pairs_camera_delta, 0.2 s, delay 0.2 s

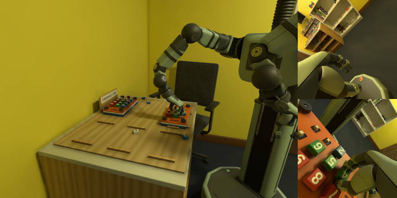R 143 86 905, -5 94 35, 95 15 -27, 18, tips 12 23 104, 20 53 105, 5 53 104, -8 36 47. L 424 113 525, -1 94 33, -100 -2 2, 35, tips 12 -15 104, 20 -63 105, 6 -63 105, -9 -34 56. Base. Camera 433, 0 -94 -33

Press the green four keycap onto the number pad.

R: position x=+0 y=-1 z=+0 rotation rx=+0.2 ry=+0.2 rz=-0.2 grip=-15 thumb thumb_x=+3 thumb_y=+30 thumb_z=-13 index index_x=-2 index_y=-13 index_z=-4 middle middle_x=-1 middle_y=-12 middle_z=-5 ring ring_x=+0 ring_y=+0 ring_z=+0 | L: position x=-2 y=+0 z=+0 rotation rx=+0.0 ry=+0.1 rz=-0.1 grip=+1 thumb thumb_x=+0 thumb_y=+0 thumb_z=+0 index index_x=+0 index_y=+0 index_z=+0 middle middle_x=+0 middle_y=+0 middle_z=+0 ring ring_x=+0 ring_y=+0 ring_z=+0 | base forward=+0 left=+0 turn_left=+0.0
